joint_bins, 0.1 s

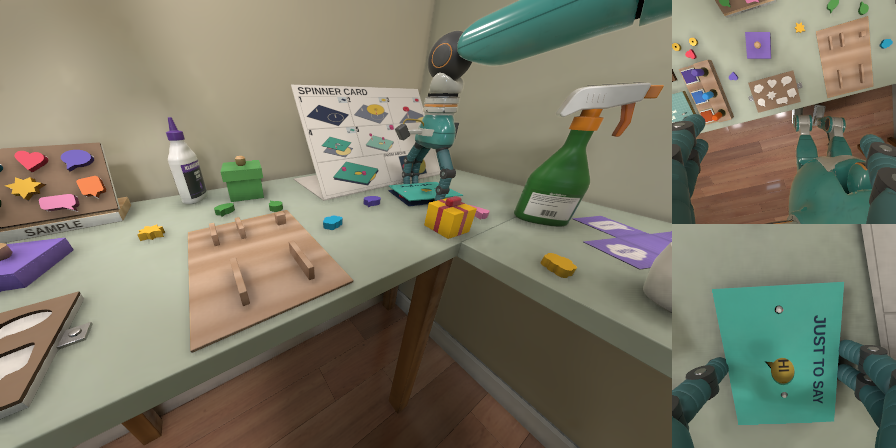R joints 98 66 -78 73 93 -77 28, 607 -316 19, 0 1 -100, 100 3 0, 92, tips 0 -56 146, 12 53 146, -12 53 147. L joints 151 85 -75 107 -49 115 -25, 369 238 423, 0 0 -100, 0 -100 0, 126, tips 0 75 145, 12 -74 147, -12 -74 147. Torso joints 378. Base. Head -13 29. Camera 183 -20 188, 86 -19 -48, -22 -98 0

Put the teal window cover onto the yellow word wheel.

128 128 128 128 128 128 128 193 128 127 128 128 129 128 128 130 128 128 128 128 128 128 128 128 255 128 128 128 128 128 128 128 128 128 128 128 128 128 128 128
